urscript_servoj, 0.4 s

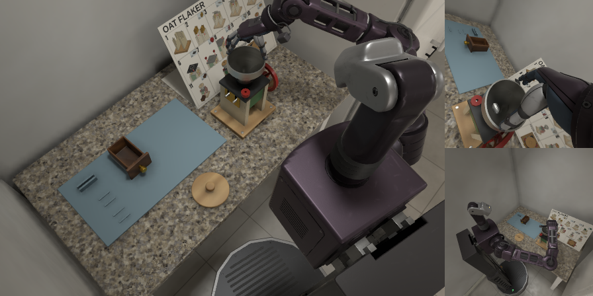R joints 68 52 -57 105 80 -69 4, 517 -144 277, -1 3 -100, 71 70 2, 81, tips 13 -11 103, 20 90 104, 5 90 105, -9 35 61, -19 33 56. Torso joints 795. Base. Camera -59 289 1001, 42 -26 -87, -52 -85 0
servoj([1.1801, 0.9130, -1.0024, 1.8406, 1.3903, -1.2079, 0.0618])
rq_move(0)
set_thumb([0.013, -0.011, 0.103])
set_index([0.020, 0.090, 0.104])
set_middle([0.005, 0.090, 0.105])
set_ring([-0.009, 0.035, 0.061])
set_little([-0.019, 0.033, 0.056])
set_torso([0.795])
set_base([0.000, 0.000, 0.0000])

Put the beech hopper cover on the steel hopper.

servoj([1.2333, 0.9069, -1.0427, 1.8955, 1.4258, -1.2131, 0.0766])
rq_move(7)
set_thumb([0.013, -0.005, 0.104])
set_index([0.020, 0.084, 0.105])
set_middle([0.005, 0.084, 0.105])
set_ring([-0.009, 0.034, 0.056])
set_little([-0.018, 0.033, 0.050])
